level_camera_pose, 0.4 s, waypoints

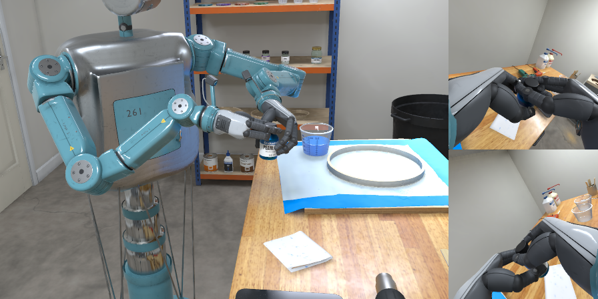R 102 364 1033, 94 26 23, 24 0 -97, 7, tips 15 29 125, 16 58 126, 6 43 74. L 91 404 1032, -44 55 -71, -86 -3 51, 34, tips 15 -22 124, 20 -70 125, 4 -71 125. Camera 660, -1 37 93, 100 4 0
R526591508594526523524500403007t500500500i500500500m500500500 L523601508456555429414497551034t500500500i500500500m500500500

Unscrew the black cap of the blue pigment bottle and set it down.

R526591508594526523524500403000t509556464i511453463m500501495 L523601508456555429414497551019t504461485i499525491m501515495
